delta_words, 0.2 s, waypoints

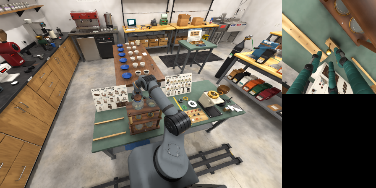R -38 852 646, -2 100 5, 22 6 -97, 44. Base. Camera 1053, 0 73 68, 100 0 0

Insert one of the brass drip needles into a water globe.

R down 24 tipaway 0 B500500500
